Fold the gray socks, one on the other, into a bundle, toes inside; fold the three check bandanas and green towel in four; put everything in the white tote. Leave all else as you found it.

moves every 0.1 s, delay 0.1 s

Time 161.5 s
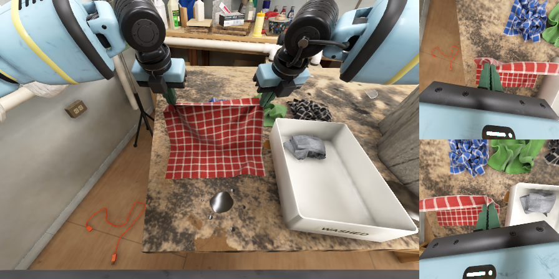C547 R540570352494594534598500518002e605521287 L472565352503594535600500492002e405527295 E500547

R500518521503500500500 L500518520503500500500
R500517521502500500500e490505507 L500518520503500500500
R500517521502500500500e490506507 L499518521
R500517520503501500500 L499516520502500500500
R500516515 L500515515502500500500
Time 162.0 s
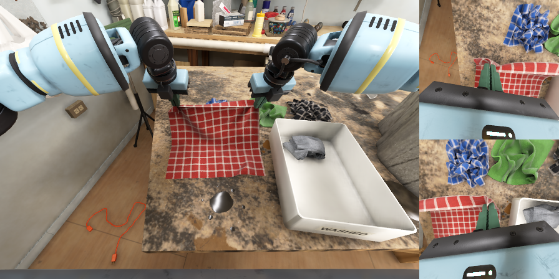C547 R540581365493592538598500518002e600527292 L471576365503592539600500492002e409534298 E500547

R500508512502500501500 L500509512
R501505505
hold
R500499500 L500499500
hold
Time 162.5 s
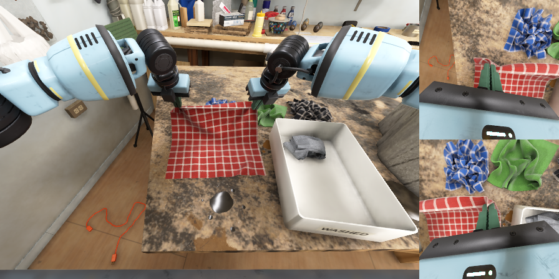C547 R540584369492591540598500518002e599529292 L471580369503591540600500491002e410536298 E500547

hold
hold
R500500495500501498500 L500500494
R500500489500502497500 L500500487e491496496
R501499483499503496500 L500499482501499500500
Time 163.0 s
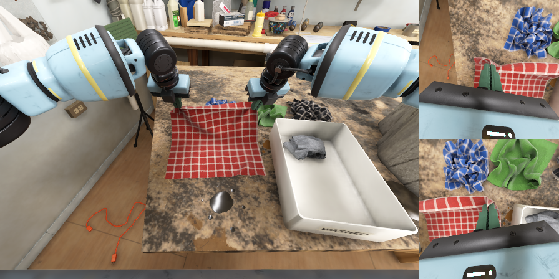C547 R540584366495591540599498517002e599528292 L472580366503591541600500491002e408535297 E500547

R501499480499504496500 L500499479
R501500479499504495500 L501500477
R501501480498504495500 L501500478
R500501480498503496500 L501502478
R500504480499503496500 L500504479499499500500
